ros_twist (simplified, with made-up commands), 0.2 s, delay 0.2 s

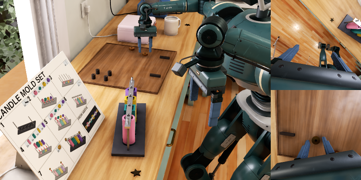R 280 -566 40, 3 17 -99, 99 -16 0, 42. L 380 336 284, 0 0 -100, 0 -100 0, 110. Base. Camera 733 1017 786, -21 -83 -51, -97 24 0

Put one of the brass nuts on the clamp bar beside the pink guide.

right_twist: {linear: {x: -0.001, y: -0.002, z: -0.005}, angular: {x: 0.00, y: 0.00, z: 0.00}}
right_gripper: {position: 0.042}
left_twist: {linear: {x: 0.000, y: 0.000, z: 0.000}, angular: {x: 0.00, y: 0.00, z: 0.00}}
left_gripper: {position: 0.110}
cmd_vel: {linear: {x: 0.000, y: 0.000}, angular: {z: 0.00}}
